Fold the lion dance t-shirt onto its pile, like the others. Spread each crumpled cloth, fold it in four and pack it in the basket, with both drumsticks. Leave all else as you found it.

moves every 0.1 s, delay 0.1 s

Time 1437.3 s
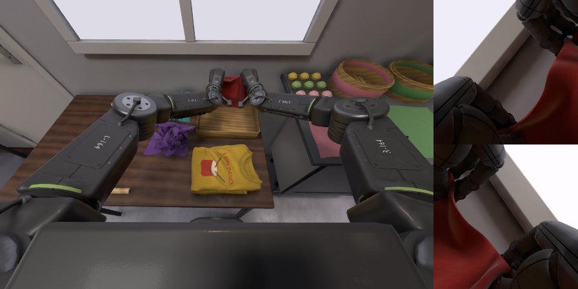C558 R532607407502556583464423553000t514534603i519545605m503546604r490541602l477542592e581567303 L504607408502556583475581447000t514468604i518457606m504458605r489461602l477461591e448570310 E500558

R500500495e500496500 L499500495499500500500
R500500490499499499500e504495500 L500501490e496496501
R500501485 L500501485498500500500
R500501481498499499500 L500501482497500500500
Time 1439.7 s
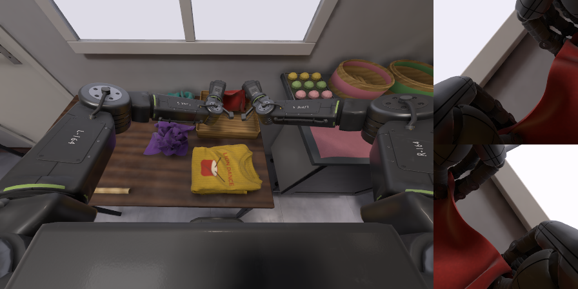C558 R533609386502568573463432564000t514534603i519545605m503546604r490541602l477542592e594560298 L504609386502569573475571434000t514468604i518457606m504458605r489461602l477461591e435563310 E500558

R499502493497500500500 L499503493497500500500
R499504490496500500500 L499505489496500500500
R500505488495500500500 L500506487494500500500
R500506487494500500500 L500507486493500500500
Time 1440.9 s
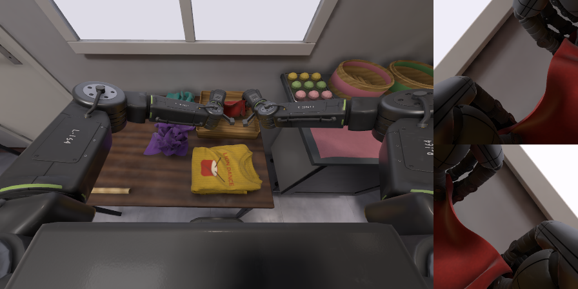C558 R533617376501582558464447576000t514534603i519545605m503546604r490541602l477542592e596557296 L504617377501582557474555421000t514468604i518457606m504458605r489461602l477461591e432562310 E500558

R500512489489500500500 L500511490489500500500
R500512489489500500500 L500512490489500500500
R500512490489500500500 L500512490489500500500
R499512490489500500500 L500512490490500500500
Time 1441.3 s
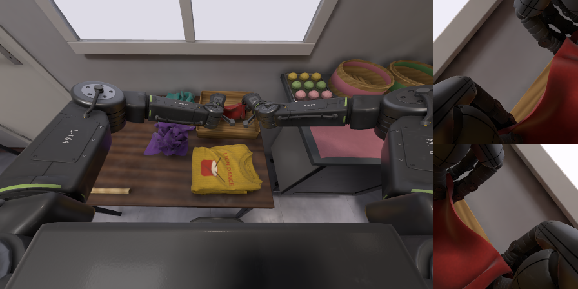C558 R533620373501587549464454581000t514534603i519545605m503546604r490541602l477542592e596555297 L505621374501588548474547416000t514468604i518457606m504458605r489461602l477461591e432562310 E500558

R499512491489500500500 L500511491490500500500
R499512491490500500500 L499511492491500500500e503498501
R500511492491500500500 L500510492491500500500
R500510493491500500500 L500510493492500500500
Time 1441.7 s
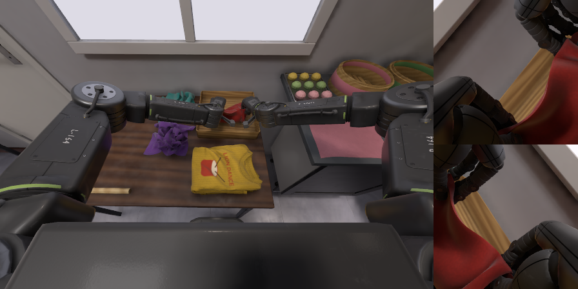C558 R533625370501593538464465586000t514534603i519545605m503546604r490541602l477542592e595554297 L505625371501593538474537411000t514468604i518456606m504458605r489461602l477461591e432562310 E500558

R500509493492500500500 L500509493492500500500
R500508494493500500500 L499508494493500500500
R500507495494500500500 L499506495494500500500
L499504497496500500500
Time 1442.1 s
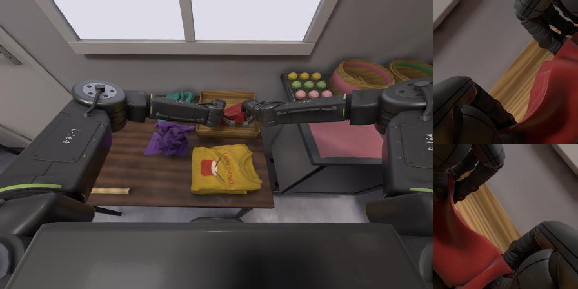C558 R533628368500595531464471589000t514534603i519545605m503546604r490541602l477542592e594552298 L505628369501595531474530408000t514468604i518456606m504458605r489461602l477461591e433562310 E500558

R499502497
R499500498
hold
hold
hold
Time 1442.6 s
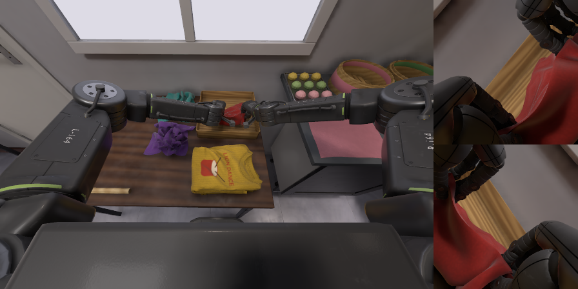C558 R533629368500596527464475590000t514534603i519545605m503546604r490541602l477542592e594552298 L505629368501596528474527407000t514468604i518456606m504457605r489461602l477461591e433562310 E500558

R499501498499500500500 L500501497499500500500
R500503496498500500500 L500503496498500500500
R500504495497500500500 L500504494
R500505494497500500500 L499505494497500500500
R499505494497500500500 L499505493497500500500
R499505493497500500500e500504500 L499505493497500500500
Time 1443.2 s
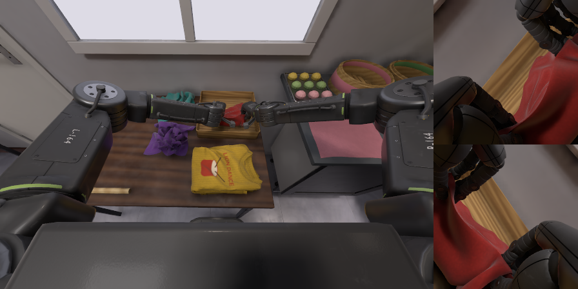C558 R533630367500597525464477590000t514534603i519545605m503546604r490541602l477542592e594552299 L505631367501597526474525407000t514468604i518456606m504457605r489461602l477461591e433562310 E500558

R499505493497500500500e500504500 L500505493497500500500
R500504493497501500500e500503500 L500504493497500500500
R500504493496501500500e500502500 L500504493496500500500
R500504493496500500500e500500500 L500503493496500500500
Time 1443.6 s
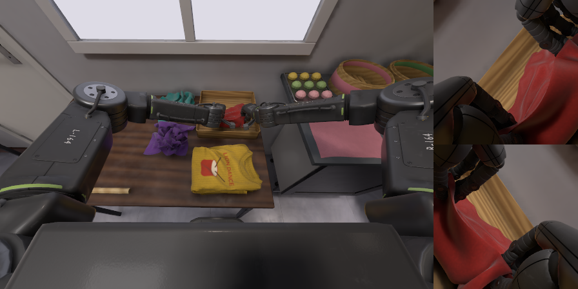C558 R533632365500598522464479591000t514534603i519545605m503546604r490541602l477542592e594552298 L505632365501597522474522406000t514468604i518456606m504457605r489461602l477461591e433562310 E500558

R500504492496500500500 L499504492496500500500
R500503492496500500500 L499503493496500500500
R499503492496500500500 L499503492496500500500
R499503492496500500500 L500503492496500500500
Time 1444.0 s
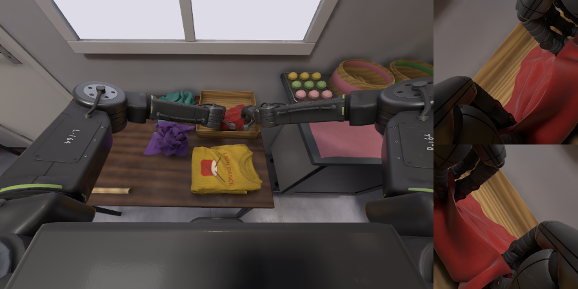C558 R533633363500598518464483592000t514534603i519545605m503546604r490541602l477542592e594552298 L505633363500598518474518405000t514468604i518456606m504457605r489461602l477461591e433562310 E500558

R499502492496500500500e500501500 L500502492496500500500
R500502492496500500500e503503498 L500502492496500500500
Re502504499 Le503496501
R500500496498500500500 L499500496498500500500
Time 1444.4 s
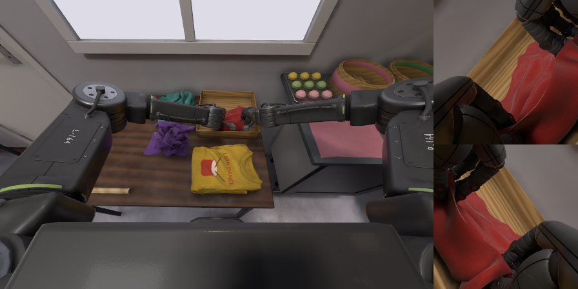C558 R533634361500599514464487593000t514534603i519545605m503546604r490541602l477542592e594552298 L505634361500599515474514405000t514468604i518456606m504457605r489461602l477461591e432562310 E500558

hold
hold
L500499499
hold
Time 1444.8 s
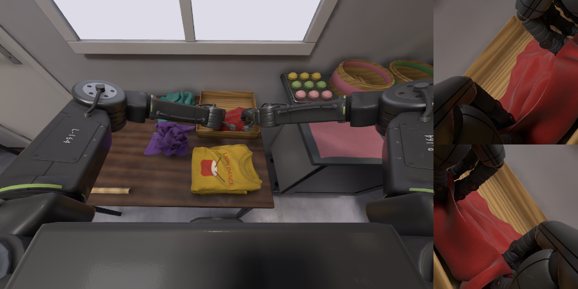C558 R533635360500599512465489593000t514534603i519545605m503546604r490541602l477542592e595553298 L505635360500599512474512404000t514468604i518456606m504457605r489461602l477461591e433561310 E500558

hold
R500501499498500500500 L500501499498500500500
R500503499495500500500 L499502499495500500500
R500505499493500499500 L499505499492500500500
R499506499491500499500e491496506 L500506499491500500500
R499506499491499500500 L500506499491500500500
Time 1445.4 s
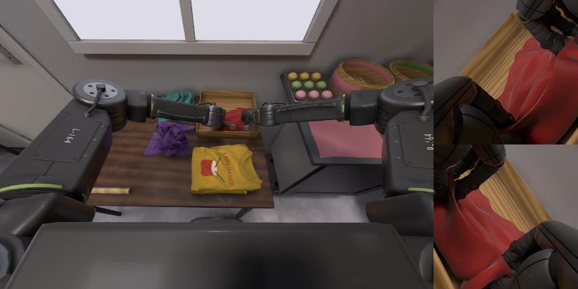C558 R533636360500600508465492593000t514534603i519545605m503546604r490541602l477542592e594552299 L505636360500600508474508404000t514468604i518456606m504457605r489461602l477461591e433561310 E500558

R500506499490500500500 L500506499491500500500
R500505499492500500500e492498506 L500504500492500500500
R499503499e494501503 L500503499
Re498502501
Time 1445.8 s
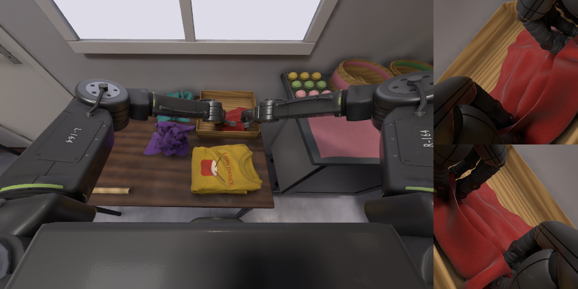C558 R533637359500600500464500593000t514534603i519545605m503546604r490541602l477542592e591550300 L505637360500600500474500404000t514468604i518456606m504457605r489461602l477461591e435561311 E500558

hold
hold
hold
R499500499499500500500t501514495 L499499499499500500500
Rt500507497i498497498m500502500r499506501l498505501e498503501 Lt500491496i499505498m499499499r500494501l498494501
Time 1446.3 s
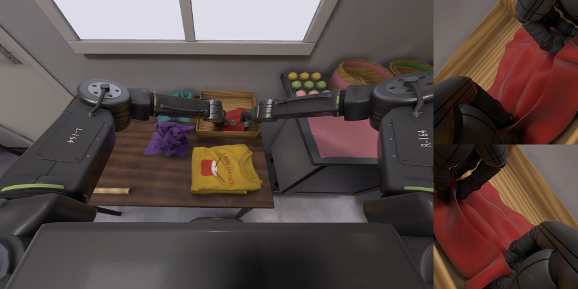C558 R533638359500600496464503593000t514534603i519545605m503546604r490541602l477542592e591551300 L505638360500600496474497404000t514468604i518456606m504457605r489461602l477461591e435561311 E500558

R499499500498500500500t499491501i499510500m500512501r499515501l498516502e500506500 L499499500498500500500t499506500i499489501m499486501r498482501l497484502
Rt499479501i499520500m500516500r500523500l499523501 Lt499519501i500478500m500477500r500473500l500475501
R500499499498500500500t499476501i499521500m500513500 L499499500498500500500t499522501i499476499r501480500l501478500
Rt500484501i500514500m500512500r501510499l501509499 Li500485499m500487500r502491499
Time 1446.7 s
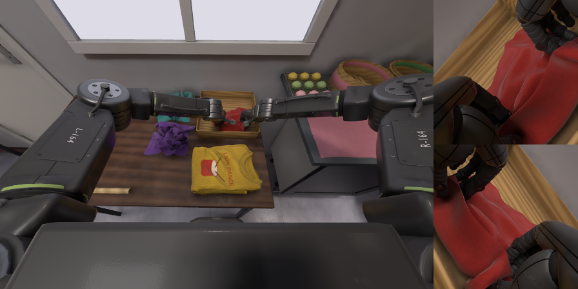C558 R533638359500600495464505593016t513527604i518554605m503556605r489554603l475557594e591552300 L505638360500600495474495404014t513473604i518447607m503445606r488445603l474446594e435561311 E500558

R500500499498500500500i500505500r500507499l502506498 L499499499498500500500t500507500m500495500r501495499l502493498
Rl501505499 Lt500502500r500496499
R499500500498500500500r500503500 L499500499498500500500l501498499
hold
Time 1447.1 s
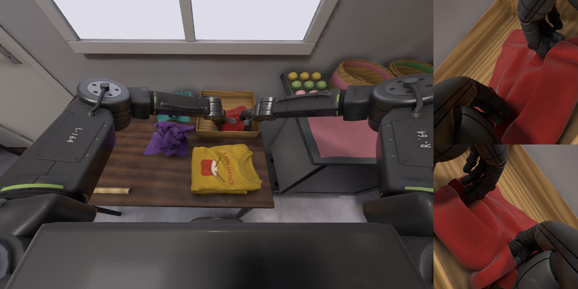C558 R533638359500600493464507593044t513511605i518568605m503567605r490567602l477568592e591552300 L505638360500600493474493404044t513489604i518433606m503433606r490433602l477431592e436561311 E500558

R499499500498500500500 L499500499498500500500
hold
R499499499498500500500 L499499499498499500500
Re500504500 Le502500500
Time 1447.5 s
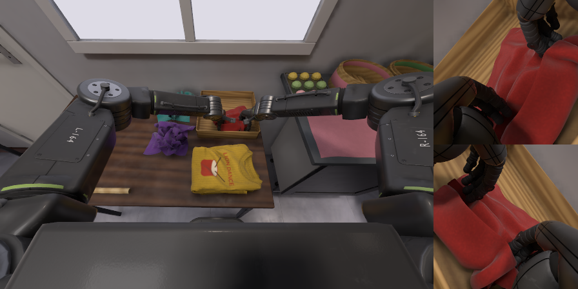C558 R533638359500600491464508593044t513511605i518568605m503568605r490568602l477570592e590552301 L505638360500600491474491404044t513489604i518433606m503433606r489432602l477431591e436561311 E500558

L500499500
L500499500499500500500
hold
hold
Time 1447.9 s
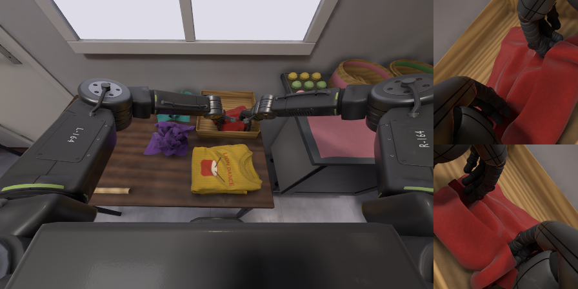C558 R533638359500599490464510593044t513511605i518568605m503568605r490568602l477570592e590552301 L505638360500599490474490404044t513489604i518433606m503433606r489432602l477431591e436561311 E500558

hold
hold
R501493499 L498493499501500500500
R503487499501500501500 L496487499502500500500
R505479500502500501500 L495479500503500500500
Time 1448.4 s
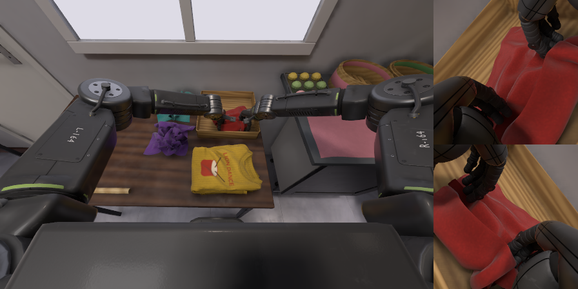C558 R533638359500599490464510593044t513511605i518568605m503568605r490568602l477570592e590552300 L505638360500599489474490404044t513489604i518433606m503433606r489432602l477431591e436561311 E500558

R505473501503500500500 L494474500504501500500
R504469503504500500500 L495469502504501500500e491483500
R503468504505500500500 L495467504505500500500e492481500
R501467508506500500500 L497467508506500500500e495481500
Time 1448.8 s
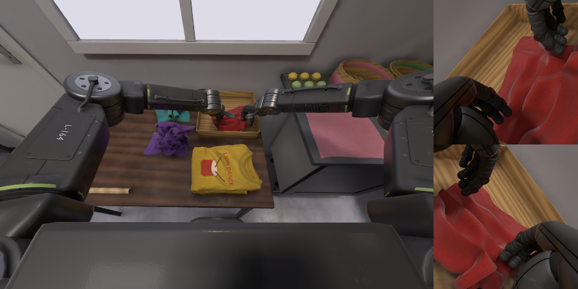C558 R535630360499600493464506593045t513511605i518568605m503568605r490568602l477570592e593549299 L503630361500600493473494404044t513489604i518433606m503433606r489432602l477431591e433557311 E500558

R501468511506500500500 L498468511506500500500e497483500
R500469514506500500500 L499469514506500500500e499484499
R500472516506500500500 L499472516506500500500
R499476517506500500500 L499476517506500500500
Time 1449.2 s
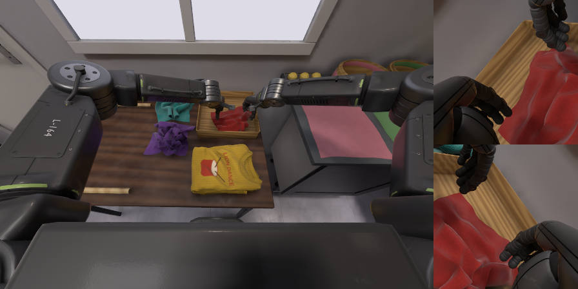C558 R535621364499600499464501593045t513511605i518568605m503568605r490568602l477570592e595545297 L503621364500600500474500404044t513489604i518433606m503433606r489432602l477431591e432551311 E500558

R499480515506500499500 L499480515506500500500
R499486511 L499486510
hold
R499496502501500500500
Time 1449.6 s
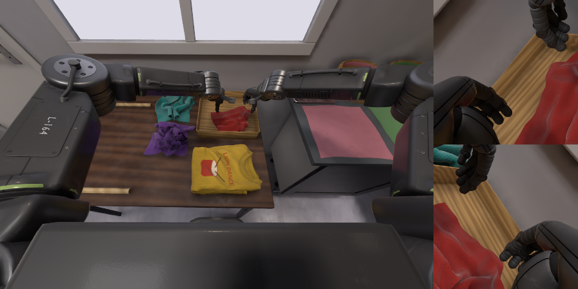C558 R535615369500600504464496593045t513511605i518568605m503568605r490568602l477570592e595543297 L503615369500600505474505404044t513489604i518433606m503433606r489432602l477431591e432549311 E500558

hold
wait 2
R497500500500497500500t500499500i500501500m500501500r500501500 L497499499500500499500
R495500502500495499500 L494497499
R492500504500491498500 L491496499
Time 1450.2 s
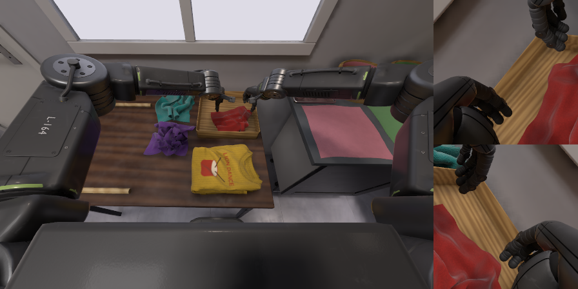C558 R535615369500600505464495593045t513511605i518568605m503568605r490568602l477570592e594543298 L502614370500600506474505404044t513489604i518433606m503433606r489432602l477431591e432549311 E500558

R489500505500489498500 L489495499
R487501506501487498500e485498509 L488495499500501499500
R486502507501486498500 L486494499
R484502508501485497500 L485494498500502499500
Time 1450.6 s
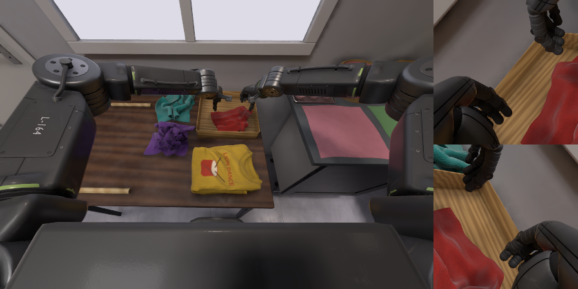C558 R533615371501600505456496590046t513510605i518568605m503569605r490569602l477570592e592542299 L500614370500600506474505404044t513489604i518433606m503433606r489432602l477431591e429548310 E500558

R483503508501484497500 L483493498
R481504508501483497500 L483493498500502500500
R480505508502482497500 L482492499500502500500
R479506508502481497500 L482493499499503500500e486494495
